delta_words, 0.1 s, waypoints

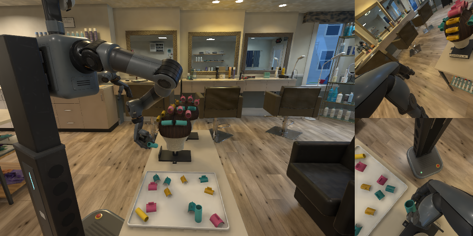R -150 415 841, 77 63 -9, -64 77 -7, 17, tips 16 29 123, 25 63 125, 6 61 125, -13 42 57. L -394 236 1266, 0 100 0, -51 0 -86, 96, tips 17 13 122, 29 -106 123, 6 -107 125, -18 -107 121. Base. Camera 568, 0 30 95, 100 1 0

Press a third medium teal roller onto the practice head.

R left 33 up 14 away 66 tipaway 15 cw 7 tipright 6 close 14t505537483i498480492m500481490r500499501 L left 1 away 1 tipaway 0 B500500500
